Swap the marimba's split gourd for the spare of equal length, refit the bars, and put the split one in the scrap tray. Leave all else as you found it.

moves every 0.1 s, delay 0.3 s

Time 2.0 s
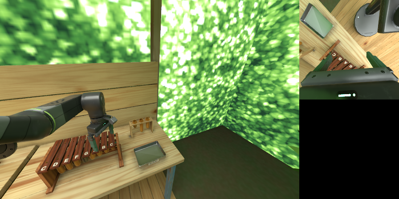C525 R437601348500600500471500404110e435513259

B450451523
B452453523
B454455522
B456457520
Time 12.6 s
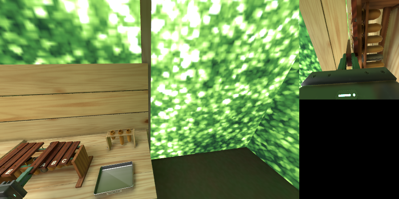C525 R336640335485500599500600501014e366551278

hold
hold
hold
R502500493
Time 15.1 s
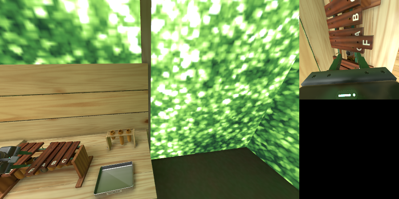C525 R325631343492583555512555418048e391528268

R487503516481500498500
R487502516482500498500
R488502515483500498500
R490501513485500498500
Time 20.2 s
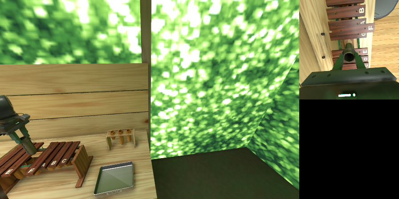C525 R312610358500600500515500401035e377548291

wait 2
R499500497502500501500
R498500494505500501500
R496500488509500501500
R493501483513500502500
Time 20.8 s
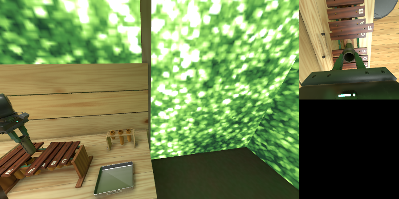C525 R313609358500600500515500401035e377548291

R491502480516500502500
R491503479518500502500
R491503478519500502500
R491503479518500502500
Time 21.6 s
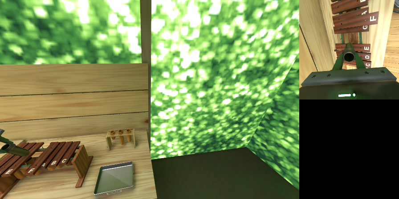C525 R306611344495591542513543410035e383534272

R492510483518500502500
R492511484518500503500
R494512485518500503500
R495512487518500503500
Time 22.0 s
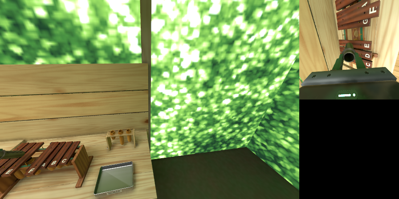C525 R301615336492575565511566426035e382532264

R495514489518500503500
R496514490518500503500
R498515491518500503500
R500516492518500503500
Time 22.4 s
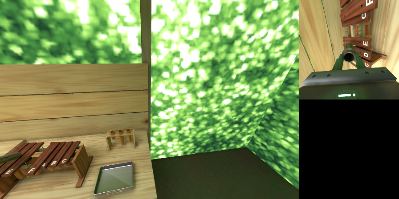C525 R298621330489554583508584446035e377536260

R501517494519500502500
R501517495518500502500
R501516496515500503500
R501513496513500502500
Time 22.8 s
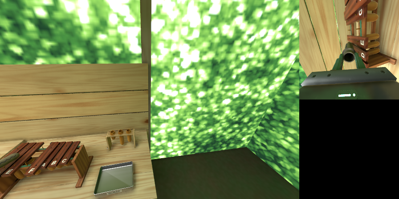C525 R297628326487529595504596471035e368544259

R502511498510500501500
R502510499507500501500
R501509500505500501500
R501508500504500501519
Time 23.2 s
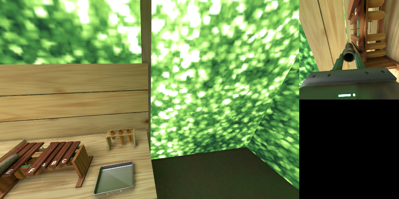C525 R298635324486507599501600493035e358555260

hold
hold
hold
hold
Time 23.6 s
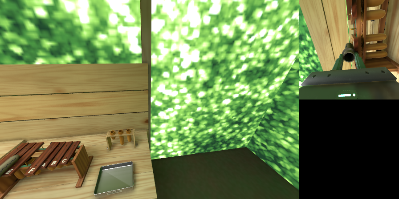C525 R298639324486500599500600500035e353562261

hold
hold
hold
R501499501
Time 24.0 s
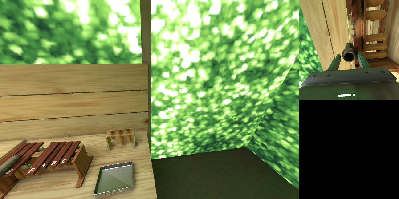C525 R298639324486500599500600500054e353562261

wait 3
R502500493
R503499486
R503496483498500499500
R503491485495500499500
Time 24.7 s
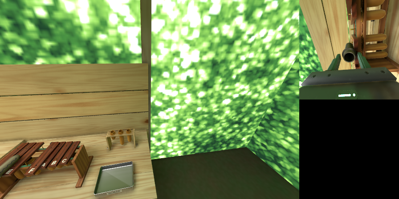C525 R298639324486500599500600500054e353562262

R503484492490500499500
R502478498486500498500
R501473501483500498500
R503472502482500499496
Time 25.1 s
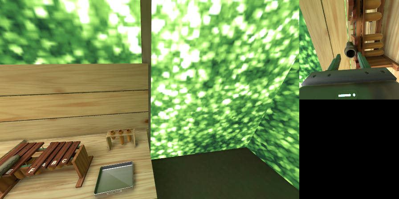C525 R299637317486505599501600495054e355559257

R511476507483501500500
R520483514484504501500
R531491522485507502500
R541498528487508504500
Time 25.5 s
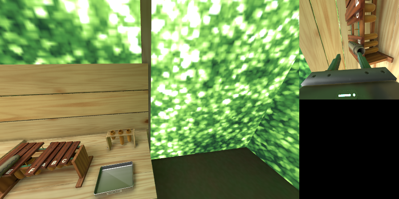C525 R300626318486530594503595470054e367543255

R546501531488509505500
R546502532488510505500
R546502531488510505500
R546502531488510504500
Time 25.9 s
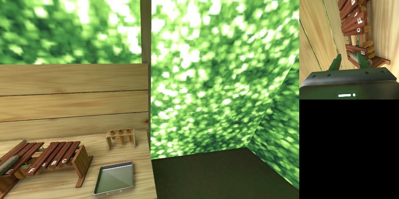C525 R314623329494550587496587450050e380533258

R546501531489510504500
R545501531489510505500
R545501530488509505500
R545501530488509505500
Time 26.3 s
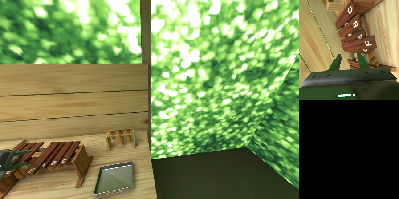C525 R334624343502565576481575437050e391527265

R545502530489509504500
R545502530490509504500
R544502530490509504500
R544502529490509504500
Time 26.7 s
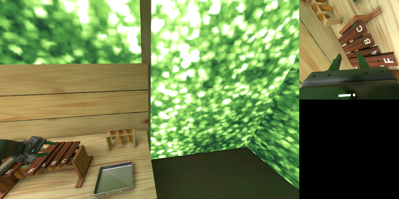C525 R353625357506578563467561428050e401524271

R544503529490508503500
R544503530491507503500
R544503530491507503500
R544503530492507503500
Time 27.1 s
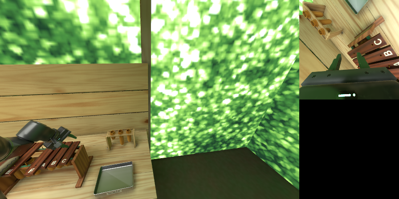C525 R372626371508587548453546425050e408523278

R544503530492507503500
R544504529492507503500
R544504529493507503500
R543504530493506503500
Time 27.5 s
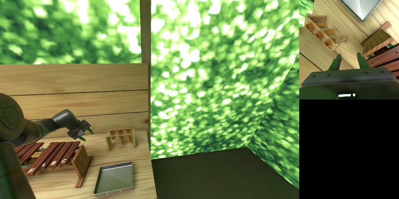C525 R391628384508593535444533424050e413526288

R543504530493506503500
R543504530493506503500
R543504530493506502500
R543505530493506502500
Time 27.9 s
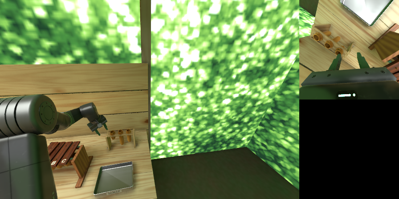C525 R410631398506597523435521427050e419531301

R543505530493506503500
R543504529493506503500
R540504527494505502500
R534503524495504502500
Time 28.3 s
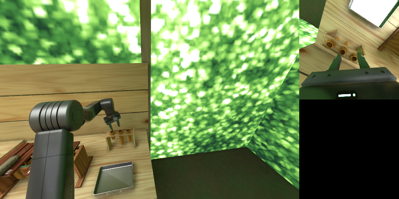C525 R429633412504599511428510432050e426541316

R524502517496503502500
R515501510498503501500
R507500504
R502499500
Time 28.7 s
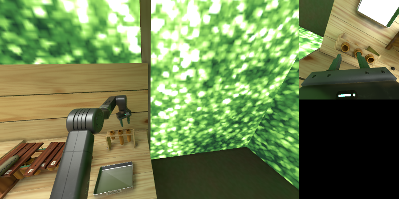C525 R445635424500600501423501436050e434556331

hold
hold
hold
hold
